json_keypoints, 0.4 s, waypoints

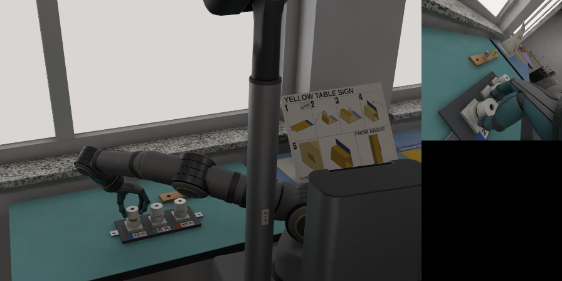R 417 354 61, 0 0 -100, 24 -97 0, 31, tips 12 15 105, 20 59 105, 5 59 105. Base. Camera -775 436 792, 89 -23 -40, -25 -97 -1
{"arm": {"points": [417.0, 354.1, 181.5, 411.2, 378.8, 61.5, 423.1, 329.5, 61.5], "thumb": [11.6, 15.4, 104.7], "index": [19.5, 58.7, 105.3], "middle": [5.1, 58.8, 104.8]}, "base": [0.0, 0.0, 0.000]}

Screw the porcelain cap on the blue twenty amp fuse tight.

{"arm": {"points": [416.8, 354.0, 182.1, 389.5, 368.8, 62.1, 443.7, 339.7, 62.0], "thumb": [11.6, 11.2, 104.7], "index": [19.8, 65.7, 105.3], "middle": [5.1, 65.9, 104.9]}, "base": [-0.1, 0.0, 0.000]}
